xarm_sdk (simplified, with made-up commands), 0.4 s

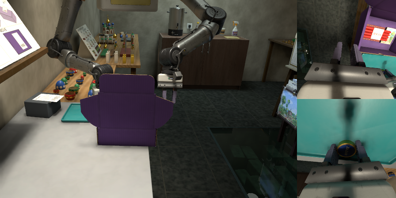R 295 -187 837, 0 0 -100, 8 -100 0, 48. L 561 33 959, 33 -11 -94, -32 -95 0, 26. Base. Camera 1389 -351 1340, -87 31 -38, 32 95 4
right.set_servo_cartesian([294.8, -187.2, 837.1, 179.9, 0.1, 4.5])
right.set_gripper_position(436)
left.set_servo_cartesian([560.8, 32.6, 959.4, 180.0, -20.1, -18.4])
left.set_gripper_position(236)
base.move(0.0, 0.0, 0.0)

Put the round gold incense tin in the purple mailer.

right.set_servo_cartesian([297.2, -186.5, 898.0, 179.9, 0.0, 4.8])
right.set_gripper_position(393)
left.set_servo_cartesian([560.9, 32.4, 959.7, 180.0, -19.9, -18.4])
